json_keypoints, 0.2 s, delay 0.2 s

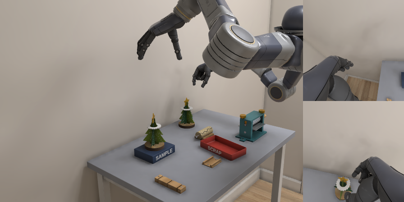R 612 -271 222, 14 47 -87, 96 -29 -1, 25, tips 15 19 125, 15 74 125, 6 43 75, -10 40 66, -21 39 59. L 460 308 472, 14 -8 -99, -86 -51 -8, 96, tips 15 12 123, 21 -106 124, 4 -106 125, -13 -107 122, -28 -104 102. Base. Camera -92 1168 652, 54 -78 -31, -83 -56 -4
{"right": {"points": [595.2, -328.0, 326.8, 590.1, -264.7, 222.5, 633.0, -277.7, 222.2], "thumb": [14.6, 19.0, 124.5], "index": [15.1, 74.4, 125.3], "middle": [6.1, 43.4, 74.6], "ring": [-9.7, 40.0, 65.7], "little": [-21.4, 38.8, 59.4]}, "left": {"points": [443.0, 318.1, 590.5, 410.3, 279.1, 467.3, 509.9, 337.7, 476.9], "thumb": [15.1, 12.0, 123.1], "index": [21.1, -105.7, 124.2], "middle": [4.0, -106.2, 125.3], "ring": [-12.5, -106.9, 121.6], "little": [-28.1, -104.4, 102.2]}, "base": [0.0, 0.0, 0.000]}

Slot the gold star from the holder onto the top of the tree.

{"right": {"points": [590.2, -326.8, 331.7, 584.2, -263.1, 227.7, 627.4, -276.0, 227.1], "thumb": [14.7, 18.8, 124.5], "index": [14.7, 74.2, 125.3], "middle": [5.7, 43.4, 73.9], "ring": [-9.7, 39.9, 65.7], "little": [-21.0, 38.9, 59.3]}, "left": {"points": [443.8, 318.2, 590.2, 411.1, 279.2, 467.0, 510.8, 337.8, 476.6]}, "base": [0.1, 0.0, 0.000]}
